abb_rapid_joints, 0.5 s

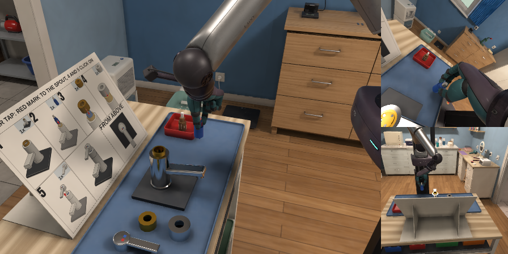R joints 21 50 39 97 113 -80 -31, 512 -71 159, -1 -5 -100, -19 -98 5, 9, tips 15 33 124, 24 59 126, 6 56 125, -9 41 58, -21 40 53. Torso joints 817. Base. Camera 478 631 614, 7 -83 -56, -100 -8 0
MoveAbsJ [21.5,50.1,38.9,97.5,112.7,-80.1,-30.6], vmax, fine, tool0;
g_MoveTo 9.4;
Set_thumb [15.2,32.8,124.2];
Set_index [23.8,58.6,125.8];
Set_middle [5.6,55.8,125.4];
Set_ring [-9.5,40.6,58.1];
Set_little [-21.1,39.7,52.9];
Set_torso [817.1];
Set_base [0.0,0.0,0.0];

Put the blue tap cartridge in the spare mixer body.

MoveAbsJ [8.9,57.7,39.6,73.9,116.0,-92.7,-36.9], vmax, fine, tool0;
g_MoveTo 0.0;
Set_thumb [15.2,43.7,121.2];
Set_index [22.4,51.6,123.6];
Set_middle [5.5,51.6,123.4];
Set_ring [-10.5,41.8,56.7];
Set_little [-21.1,40.7,51.6];
Set_base [0.0,-0.1,0.0];
